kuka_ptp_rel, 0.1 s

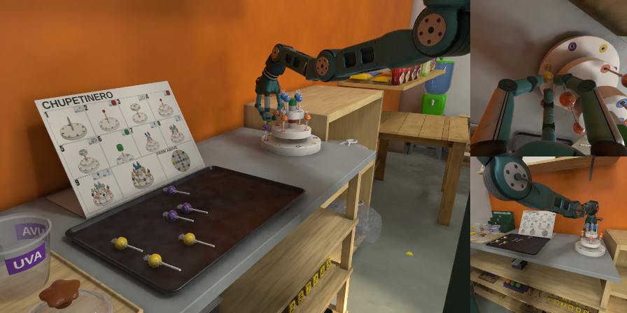R joints 6 68 33 12 -66 156, 730 -57 922, -3 -5 -100, -96 -27 5, 20, tips 0 -19 152, 15 9 152, -16 9 153. Torso joints 600. Base. Camera -341 796 1237, 79 -52 -33, -55 -84 -1

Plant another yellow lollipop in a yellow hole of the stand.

PTP_REL {A1 0.02, A2 0.53, A3 0.48, A4 0.55, A5 -1.23, A6 -0.82}
GRIP(26.1)
SET_thumb({thumb_x 0.0, thumb_y -3.2, thumb_z 0.1})
SET_index({index_x 4.1, index_y 3.0, index_z -0.1})
SET_middle({middle_x -3.5, middle_y 1.6, middle_z 0.0})
